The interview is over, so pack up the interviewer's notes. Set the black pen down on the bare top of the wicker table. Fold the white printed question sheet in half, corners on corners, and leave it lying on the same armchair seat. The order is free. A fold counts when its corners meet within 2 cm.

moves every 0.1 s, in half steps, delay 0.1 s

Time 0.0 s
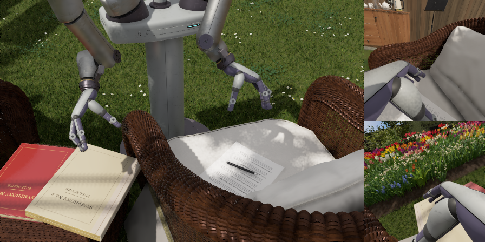C539 R435676444556569454427515433106t516488636i528615637m506616638r482616634 L551664465505578438402493484106t517512636i528385637m505384638r482384634

hold
Rm500498500
Rm500480500r501490502
Rm500458495r504459498
Rm500437476r506431479
Rm500442461r505433459
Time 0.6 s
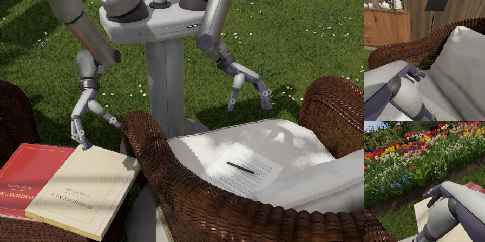C539 R435676444556569454427515433095t516488636i528615637m506584636r485588635 L551664465505578438402493484106t517512636i528385637m506384638r482384634

Rr503460465
Rr501484475
Rr500495488
Rr500497492
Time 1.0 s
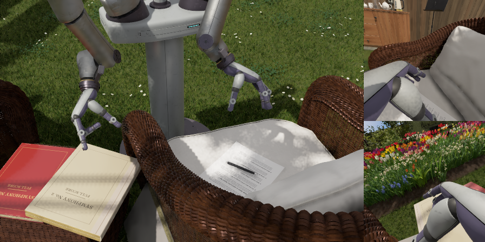C539 R435676444556569454427515433072t517488636i528615637m505537599r489533594 L551664465505578438402493484106t517512636i528385637m506384638r482384634

Lm500501500
Lm500519500r501510502
Lm500542495r504541499
Lm500564476r506569479
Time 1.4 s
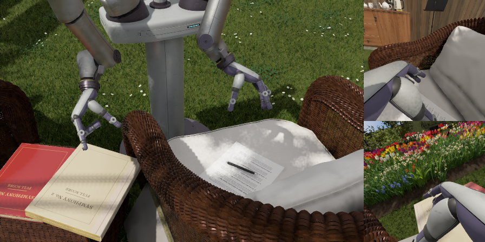C539 R435676444556569454427515433072t517488636i528615637m506536599r489531588 L551664465505578438402493484105t517512636i528385637m505396638r483391635

Li500501500m500558461r505568459
Lr503540464
hold
Lm500503495r500505490
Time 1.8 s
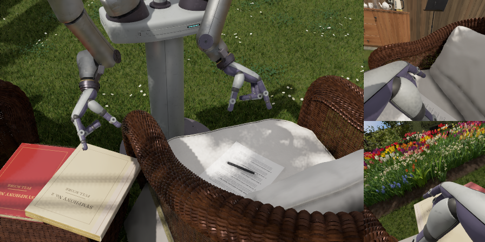C539 R435676444556569454427515433072t517488636i528615637m505536599r489531588 L551664465505578438402493484073t517512636i528386637m506460604r489464601

Ri500499500 Li500501500r500503491
R504494501t500506501i499494501 L503502500500502500500t500494501i499509501
R509484502500498500500t500511501i499489501 L507504498500506497500t500489501i499514501
R519464506500496500500t500512501i499486501 L514508496498512493500t500487501i499514501
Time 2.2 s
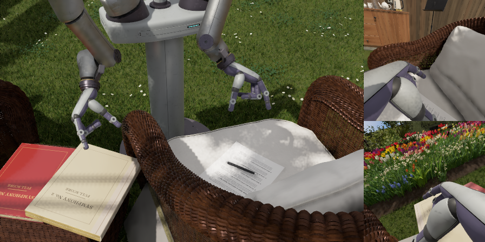C539 R435675445557569454428515433066t517491637i528611638m505536599r489531588 L552665465504578438401494485065t517509637i528392638m505463599r489469589

R532444509500494500500t500512500i499489500 L521514491498520490500t500488500i499512500
R546430514502492501500t500512500i499490500 L529518491498526487500t500489500i499511500
R560426520503490503500t500511500i499490500 L532522491498530487500t500488500i499510500
R574430525503490503500t500512500i499490500 L533524489496532486500t500488500i499511500
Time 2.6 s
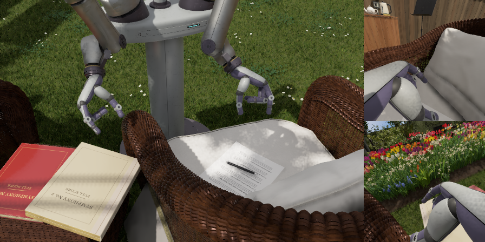C539 R441665447558569457430515430045t517505637i527597639m506536599r489531588 L556667464501577437400500498044t517495637i526406638m506463599r489469588

R584440525505490504500t500511500i499490500 L535524490496532483500t500490500i499511500
R591456529505492507500t500510500i499489500 L533524492497532485500t500490500
R599468533506492508500t500509500i499487500 L532526493497532485500t500491500i500506500
R600484534508494509500t500509500i500493500 L529526494496532486500t500499500i500506499m500501499
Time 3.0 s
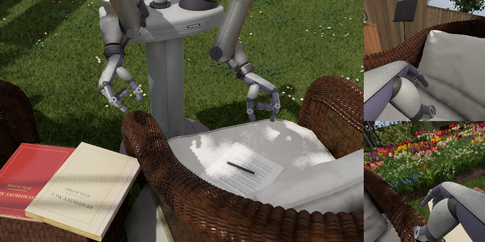C539 R462651454557573464435514425023t517520637i525582639m505536599r489531588 L564673461493577436404513526022t517480637i525420639m505463599r489469588

R600498534508496509500t500499500 L527526497496532486500t501488497i499518495m500502496r500501496
R603512531508496509500t501508498i499487497m500499497r500500498 L528526498496532483500t500497500i500501500m500501500r500501500
R600522528506494508500t500502500i500497500m500500499r500501500 L524528500497532485500t500491499i499506499m500500499r500501499
R597532523506494508500t500507499i499493498r500500499 L521528503497532485500t499502501i501492502m500499502r500500502
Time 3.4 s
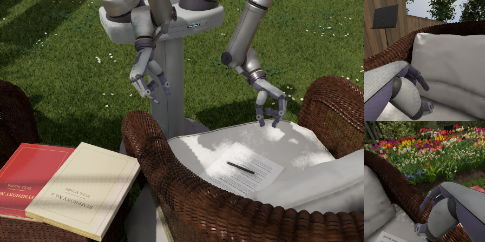C539 R483651461553579469436513424010t517527636i524570637m506536597r489531587 L569679460487577437415524547009t517472636i524430637m505465597r489470587

R596544520506492508500t501516496i499487495m500499496r500499496 L522530506497532485500
R592554513505492510500t499500500i500504500m500500501r500500501 L520532507496534486500
R586562508503492508500 L518532510496534486500t500502500
R581570504503492505500t499491502i501511503 L515532513497532485500
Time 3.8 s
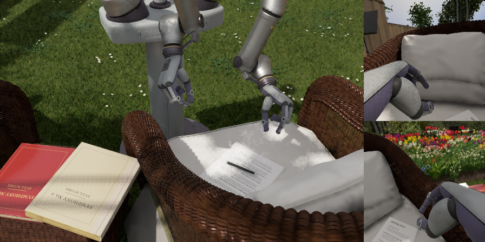C539 R504662465548584475439511421000t517534635i524567636m506536597r489530587 L574686462480577440433534566013t516473637i525424638m506464599r489470588

R575574502502492504500 L515534513497532485500
R571578498502492504500 L515536516496534486500
R565580495502492504500 L513536519498532487500
R565582495503492503500 L509536521498532487500
